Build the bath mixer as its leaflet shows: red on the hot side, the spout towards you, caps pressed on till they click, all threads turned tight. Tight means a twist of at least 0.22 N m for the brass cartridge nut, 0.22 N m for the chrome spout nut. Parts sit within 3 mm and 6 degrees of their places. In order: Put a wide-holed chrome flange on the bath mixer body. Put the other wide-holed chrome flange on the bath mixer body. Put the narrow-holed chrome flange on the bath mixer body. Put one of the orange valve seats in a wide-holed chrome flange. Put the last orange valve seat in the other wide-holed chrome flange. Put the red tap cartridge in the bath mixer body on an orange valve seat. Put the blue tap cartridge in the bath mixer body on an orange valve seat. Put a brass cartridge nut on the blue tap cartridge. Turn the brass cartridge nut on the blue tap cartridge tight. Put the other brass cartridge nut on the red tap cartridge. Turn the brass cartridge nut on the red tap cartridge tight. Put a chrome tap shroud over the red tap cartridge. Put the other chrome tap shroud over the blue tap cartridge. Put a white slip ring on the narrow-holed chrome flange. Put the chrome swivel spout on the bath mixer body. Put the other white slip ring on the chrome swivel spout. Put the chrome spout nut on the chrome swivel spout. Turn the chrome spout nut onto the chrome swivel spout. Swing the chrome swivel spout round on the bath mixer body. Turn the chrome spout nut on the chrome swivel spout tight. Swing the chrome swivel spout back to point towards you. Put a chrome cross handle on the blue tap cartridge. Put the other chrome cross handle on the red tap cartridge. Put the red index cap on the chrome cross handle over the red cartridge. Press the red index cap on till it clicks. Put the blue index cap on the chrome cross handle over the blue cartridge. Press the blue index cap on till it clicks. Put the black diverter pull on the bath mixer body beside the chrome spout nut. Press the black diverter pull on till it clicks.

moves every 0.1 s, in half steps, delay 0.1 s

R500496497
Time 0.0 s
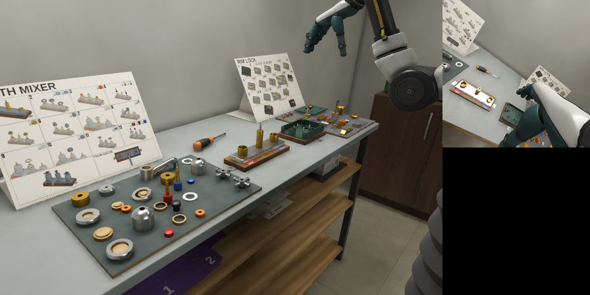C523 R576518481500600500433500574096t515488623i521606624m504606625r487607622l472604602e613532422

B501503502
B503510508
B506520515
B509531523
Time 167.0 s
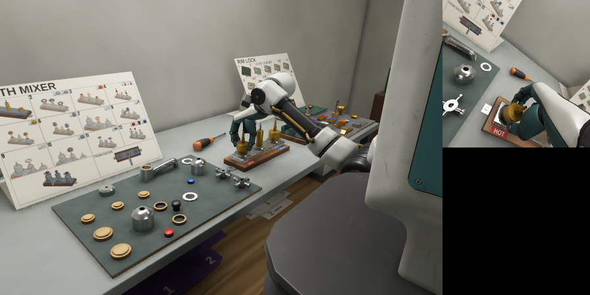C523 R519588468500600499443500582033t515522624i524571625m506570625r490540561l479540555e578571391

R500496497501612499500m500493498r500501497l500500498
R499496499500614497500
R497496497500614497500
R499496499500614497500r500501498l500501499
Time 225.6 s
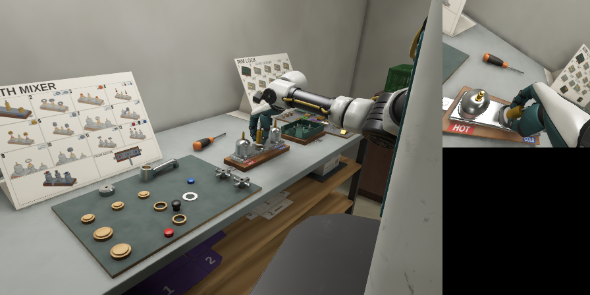C523 R533589484500600501449499586019t514528625i523560625m506563626r490541561l479540555e586543393

Rt500502500m500499500
Rt500499500i500501500m500501500r500500501
Rt500497500i500504500m500503500r500500501
Rt501495500i500506500m500506500
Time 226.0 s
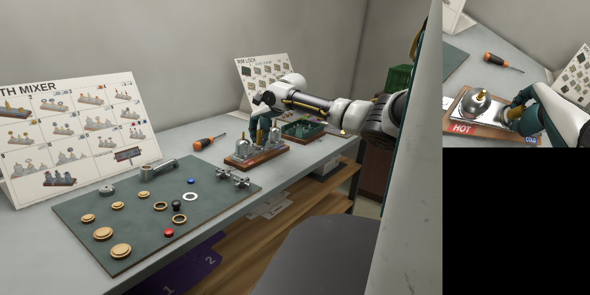C523 R533590484500600501449499586020t514527625i523560625m506563626r490541561l479540555e585544392

Rt501493499i500510500m500508500r500500502l500500502
Rt502494499l500499502
Rr500500502l500499503
Rt500501500r500500502
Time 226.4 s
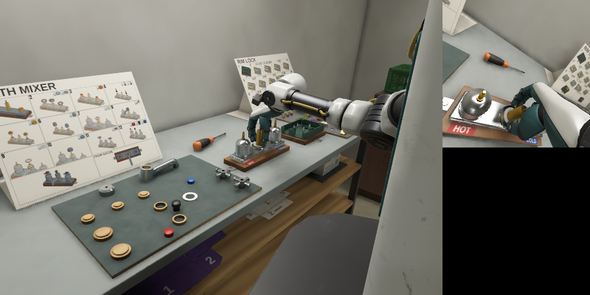C523 R533591484500600501449499586035t515520624i523570625m506571626r490541563l479540557e585544392

Rt500503500
Rr500500502l500500501
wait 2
R501472499
R500446497
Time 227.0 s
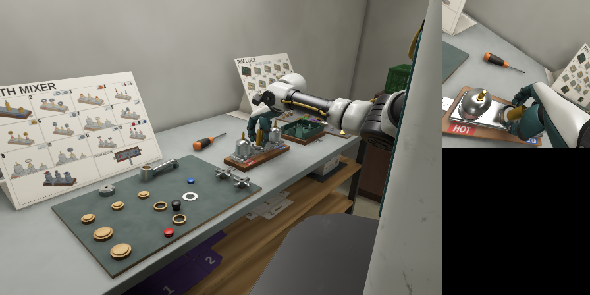C523 R533591484500600501449499586035t515522624i523571625m506572626r490541566l479539559e585544392

R499416496
R494402492t500494500i500507500m500506499
R467412479500496500500t500493500
R436440462499492501500
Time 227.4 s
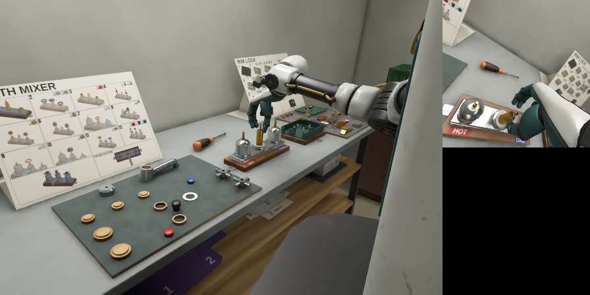C523 R532576484500600501449499586037t515521624i523573625m506573626r490541566l479539559e590536395

R415472452499490499500m500502500
R405494448499488499500
R402508445500488500500
R404512446500488500500
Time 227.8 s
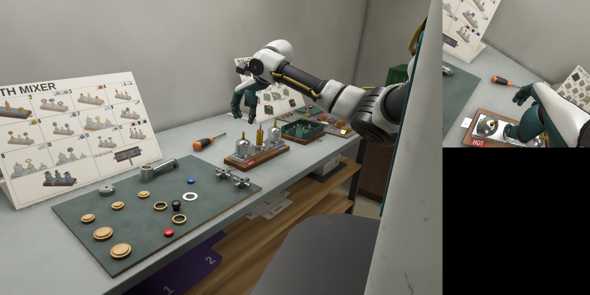C523 R516568475500600500444500583048t515515624i523578625m507578625r490541566l479539559e579542395

R405516445500488500500
R405518445500490500500
R407520446500490500500
R407520446500488500500
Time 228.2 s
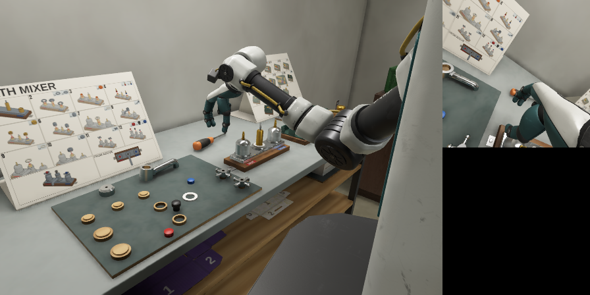C523 R496572464500600500437500578048t515515624i523578625m507578625r490541566l479539559e560553389

R407522446500488500500
R407524446501488501500
R409526446501490501500
R411526448500490500500
